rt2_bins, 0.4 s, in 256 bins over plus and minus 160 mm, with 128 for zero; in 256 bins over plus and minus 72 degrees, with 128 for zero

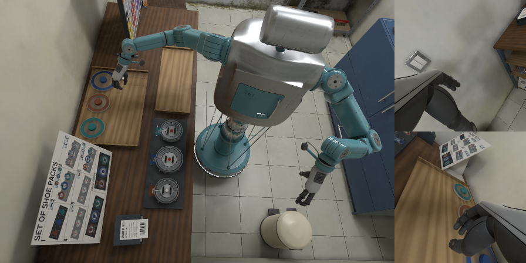R 104 -694 69, 2 0 -100, 93 -38 2, 20, tips 15 29 124, 24 64 125, 6 64 125. L 445 251 270, 0 0 -100, -100 0 0, 96, tips 15 12 123, 21 -106 124, 4 -106 125. Base. Camera 766 -179 1176, -43 -3 -90, -27 96 9

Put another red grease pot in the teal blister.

0 76 102 119 128 128 121 203 128 128 128 128 128 128 128 128 128 128 128 128 128 128 128 0 128 128 128 128 128 128 128 128 128 128 128 128
